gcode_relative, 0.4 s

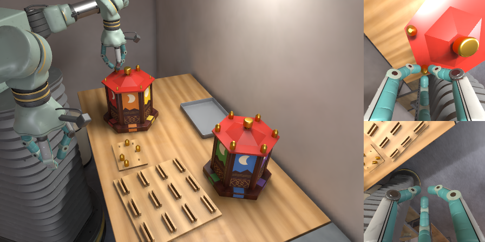R 480 -297 280, 0 0 -100, -40 -92 0, 17, tips 0 -17 146, 14 8 147, -14 9 146. L 332 280 214, 0 0 -100, 68 -74 0, 19, tips 0 17 146, 15 -9 146, -15 -9 146. Base. Camera 849 -642 713, -20 78 -60, 96 28 4

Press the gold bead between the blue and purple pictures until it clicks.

T1 G91 G1 X0.0 Y0.0 Z0.0 A0.0 B0.0 C0.0 S16.8
T2 G91 G1 X0.0 Y0.0 Z6.0 A0.0 B0.0 C0.0 S6.8
T2 M100 (thumb) 0.0 -3.3 0.4
T2 M100 (index) -2.7 1.3 0.0
T2 M100 (middle) 2.8 1.4 -0.1
